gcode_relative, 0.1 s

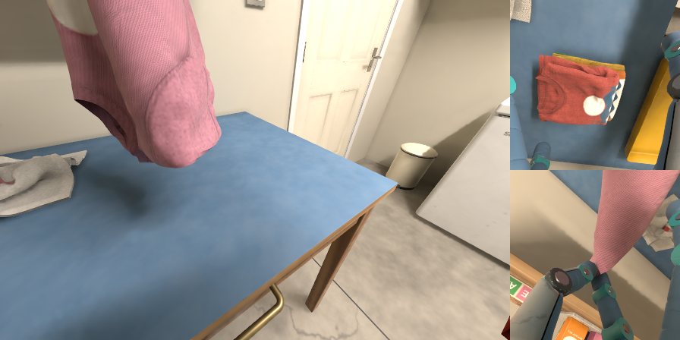R 442 -38 552, 58 0 -82, 0 100 0, 0, tips 0 -7 125, 75 0 122, 0 4 127, -75 0 122. L 380 410 318, 0 0 -100, -51 -86 0, 126, tips 0 73 123, 93 0 112, 0 -72 123, -93 0 112. Base. Head -29 34. Camera 155 -42 246, 72 -39 -57, -48 -88 0

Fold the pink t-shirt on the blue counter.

G4 P0
